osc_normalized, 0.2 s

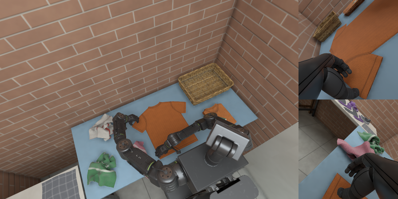R 270 143 46, -1 0 -100, 1 100 0, 35, tips 13 16 104, 18 63 105, 3 63 105, -10 64 102, -23 66 92. L 593 230 47, 0 0 -100, -8 100 0, 35, tips 13 -16 105, 18 -63 105, 3 -63 106, -10 -64 102, -23 -66 92. Base. Camera -11 277 1328, 50 -17 -85, -42 -90 -7

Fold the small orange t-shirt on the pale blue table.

[0.005, -0.004, -0.033, 0.000, 0.000, 0.000, 0.13, 0.000, 0.000, 0.000, 0.000, 0.000, 0.000, 0.000, 0.000, 0.000, 0.000, 0.000, 0.000, 0.000, 0.000, 0.000, -0.003, -0.003, -0.030, 0.000, 0.000, 0.000, 0.14, 0.000, 0.000, 0.000, 0.000, 0.000, 0.000, 0.000, 0.000, 0.000, 0.000, 0.000, 0.000, 0.000, 0.000, 0.000, 0.000, 0.000, 0.000]
